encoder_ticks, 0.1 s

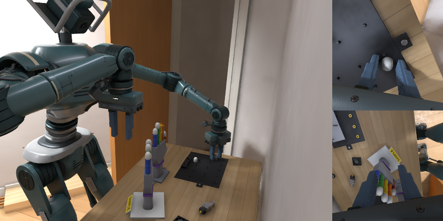R joints 94 50 -76 123 -78 103 -16, 360 -179 301, 0 0 -100, -100 -1 0, 35. L joints 66 43 -85 66 78 -73 -18, 539 327 19, 0 0 -100, 68 74 0, 30. Torso joints 440. Base. Camera 721 -747 596, -36 88 -32, 92 38 3
3120,2616,1188,3443,1162,3225,1866,35,2799,2537,1085,2801,2937,1217,1838,30,440,0,0,2048

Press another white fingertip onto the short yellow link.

3119,2616,1188,3443,1162,3225,1866,35,2799,2537,1086,2801,2936,1217,1844,0,440,0,0,2048
